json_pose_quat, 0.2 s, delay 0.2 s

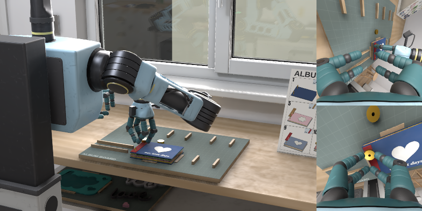R 382 -128 858, -7 3 -100, -35 -94 0, 18, tips 18 -16 131, 19 18 131, -19 8 128, -19 -7 128. L 428 13 916, 3 -78 -62, -3 -62 78, 27, tips 19 22 109, 19 -22 109, -19 -22 109, -19 22 109. Base. Camera -1130 -885 1513, 87 40 -30, 41 -91 -1
{"right": {"position": [0.382, -0.128, 0.858], "rotation": [0.008, -0.984, 0.177, 0.037], "gripper": 0.018, "thumb": [0.018, -0.016, 0.131], "index": [0.019, 0.018, 0.131], "middle": [-0.019, 0.008, 0.128], "ring": [-0.019, -0.007, 0.128]}, "left": {"position": [0.428, 0.013, 0.916], "rotation": [0.435, 0.900, -0.007, 0.022], "gripper": 0.027, "thumb": [0.019, 0.022, 0.109], "index": [0.019, -0.022, 0.109], "middle": [-0.019, -0.022, 0.109], "ring": [-0.019, 0.022, 0.109]}, "base": [0.000, 0.000, 0.000]}

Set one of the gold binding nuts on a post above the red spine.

{"right": {"position": [0.395, -0.118, 0.858], "rotation": [0.025, -0.769, 0.638, 0.029], "gripper": 0.003, "thumb": [0.018, -0.010, 0.129], "index": [0.019, 0.009, 0.128], "middle": [-0.019, 0.008, 0.129]}, "left": {"position": [0.427, 0.013, 0.916], "gripper": 0.028}}
